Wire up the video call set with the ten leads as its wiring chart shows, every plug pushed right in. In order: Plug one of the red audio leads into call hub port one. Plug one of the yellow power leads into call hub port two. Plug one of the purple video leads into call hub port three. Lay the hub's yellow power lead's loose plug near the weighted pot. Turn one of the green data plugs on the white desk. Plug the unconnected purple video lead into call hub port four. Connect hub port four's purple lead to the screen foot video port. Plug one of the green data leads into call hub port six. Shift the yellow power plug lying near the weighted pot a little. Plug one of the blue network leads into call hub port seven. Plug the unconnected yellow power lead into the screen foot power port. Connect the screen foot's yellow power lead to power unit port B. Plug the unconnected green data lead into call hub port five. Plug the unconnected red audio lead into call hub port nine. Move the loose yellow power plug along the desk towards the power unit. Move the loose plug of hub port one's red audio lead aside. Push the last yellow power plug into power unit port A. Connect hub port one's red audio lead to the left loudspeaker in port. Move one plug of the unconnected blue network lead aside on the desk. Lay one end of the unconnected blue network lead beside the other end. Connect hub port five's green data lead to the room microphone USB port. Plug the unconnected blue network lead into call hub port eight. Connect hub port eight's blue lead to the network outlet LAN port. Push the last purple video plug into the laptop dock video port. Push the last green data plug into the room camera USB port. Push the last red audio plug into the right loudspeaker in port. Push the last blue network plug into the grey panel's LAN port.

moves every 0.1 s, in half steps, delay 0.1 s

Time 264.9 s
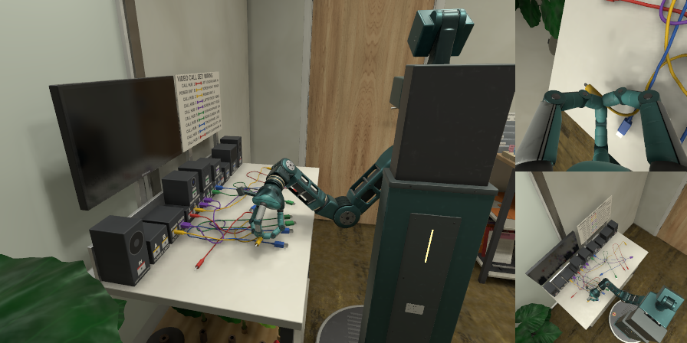C521 R502621430476582447533558575001t500494634i509505637m491505637e575623472

Ri487493490
B499500500
B493500500
B480500501
B466500501
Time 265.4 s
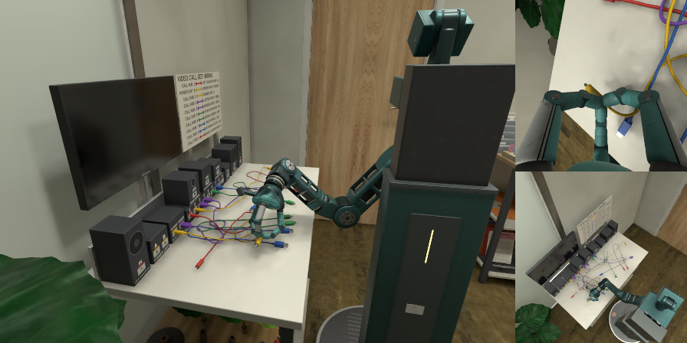C521 R501621430476582447533558574001t500494634i509505637m491505637e574623471

B454500502
B446500502
B441500503
B440500503
